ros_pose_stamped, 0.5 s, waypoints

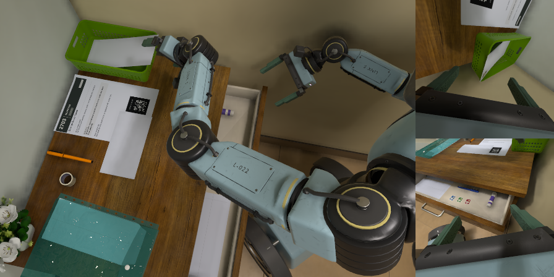R 414 -9 164, 23 77 -60, 97 -24 7, 110. L 669 232 229, 71 24 -66, 48 51 71, 110. Camera 105 430 1059, 29 -18 -94, -55 -83 -1
right_pose: {position: {x: 0.4141, y: -0.0094, z: 0.1638}, orientation: {x: -0.694, y: -0.564, z: -0.370, w: 0.253}}
right_gripper: {position: 0.1100}
left_pose: {position: {x: 0.6686, y: 0.2319, z: 0.2285}, orientation: {x: 0.401, y: 0.818, z: 0.291, w: 0.293}}
left_gripper: {position: 0.1100}

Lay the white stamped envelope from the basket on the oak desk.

right_pose: {position: {x: 0.4141, y: -0.0092, z: 0.1527}, orientation: {x: -0.694, y: -0.564, z: -0.370, w: 0.253}}
left_pose: {position: {x: 0.6690, y: 0.2323, z: 0.2176}, orientation: {x: 0.400, y: 0.818, z: 0.290, w: 0.293}}
